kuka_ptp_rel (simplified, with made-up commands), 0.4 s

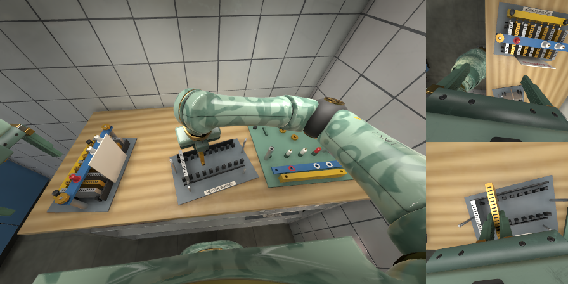R joints 82 13 -81 112 101 -122 122, 433 14 135, 30 6 -95, 22 -98 0, 11. L joints 63 85 -31 139 157 -136 6, 301 344 248, 1 0 -100, 98 -18 1, 110. Torso joints 308. Base. Camera 152 -7 516, 61 -6 -79, -10 -100 0

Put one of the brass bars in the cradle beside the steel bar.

R: PTP_REL {A1 -3.28, A2 -5.25, A3 -3.55, A4 -2.38, A5 -5.53, A6 1.24, A7 2.00}
R: GRIP(0.1)
L: PTP_REL {A1 0.17, A2 0.07, A3 0.06, A4 0.03, A5 0.26, A6 -0.11, A7 0.10}
